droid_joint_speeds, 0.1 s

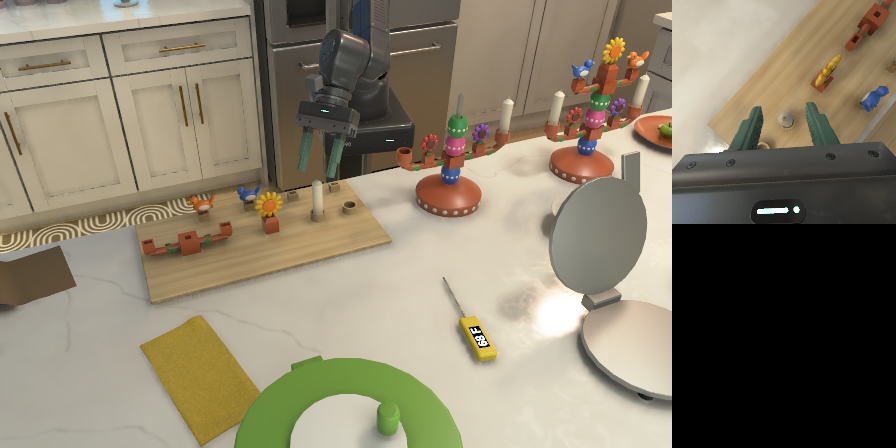R joints 12 33 95 -34 22 -130, 618 -221 1042, 48 -32 -82, -55 -83 0, 50. Torso joints 488. Base. Camera 1571 -359 1613, -79 15 -59, 18 98 0

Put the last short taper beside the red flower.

[0.05, 0.19, 0.17, -0.57, -0.30, 0.55, 0.66, 0.001, 0.000, 0.000, 0.00]
